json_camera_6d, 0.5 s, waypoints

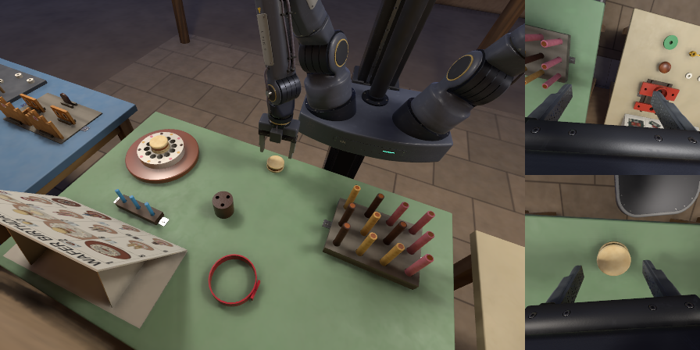R 44 -76 816, -3 62 78, 96 24 -15, 82. L 572 52 434, -3 62 78, 96 24 -16, 110. Base. Camera 659, 3 -62 -78
{"right": {"position": [0.044, -0.076, 0.816], "rotation": [0.280, -0.745, 0.606, 0.959, 0.239, -0.150], "gripper": 0.082}, "left": {"position": [0.572, 0.052, 0.434], "rotation": [0.284, -0.745, 0.604, 0.958, 0.239, -0.155], "gripper": 0.110}, "base": [0.000, 0.000, 0.000]}

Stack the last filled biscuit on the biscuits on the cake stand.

{"right": {"position": [0.047, -0.072, 0.821], "rotation": [0.285, -0.743, 0.606, 0.958, 0.240, -0.157], "gripper": 0.082}, "left": {"position": [0.572, 0.052, 0.434], "rotation": [0.284, -0.744, 0.605, 0.958, 0.239, -0.155], "gripper": 0.110}, "base": [0.000, 0.000, 0.000]}
